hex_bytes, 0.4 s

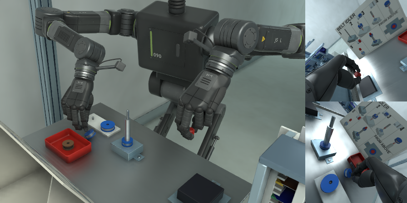R -178 553 812, 0 100 -4, -21 -4 -98, 0, tips 15 42 124, 23 51 126, 6 52 125, -10 41 60, -21 40 55. L 103 405 595, 0 100 0, 66 0 75, 9, tips 15 -34 124, 24 -59 125, 6 -59 125, -10 -43 56, -22 -42 51. Camera 588, 2 49 87, 100 -5 0

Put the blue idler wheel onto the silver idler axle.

87481A7DC7F380F5C88C47FB67D81280E96080680295E8088047FB82B7FC7F4836800800800800800800FFF800800800800800800800800800800800800800800800
